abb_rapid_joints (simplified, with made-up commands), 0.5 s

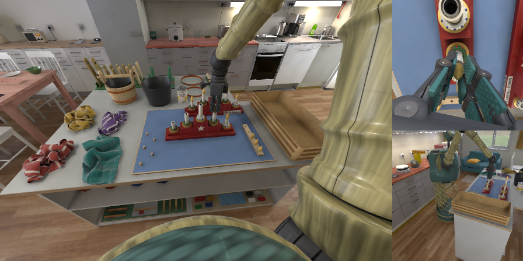R joints 156 12 -4 112 -13 -44 126, 670 -333 183, 0 0 -100, 82 -57 0, 14. Torso joints 559. Base. Head -20 43. Camera 128 -29 592, 69 -25 -68, -34 -94 0
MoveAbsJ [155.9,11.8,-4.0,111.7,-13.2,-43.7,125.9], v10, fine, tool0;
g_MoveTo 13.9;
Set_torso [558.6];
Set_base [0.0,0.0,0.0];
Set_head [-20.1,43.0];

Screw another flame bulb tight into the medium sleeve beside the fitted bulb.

MoveAbsJ [155.8,11.8,-3.9,111.7,-13.3,-43.6,125.6], v10, fine, tool0;
g_MoveTo 26.5;
Set_base [-0.1,0.0,0.0];
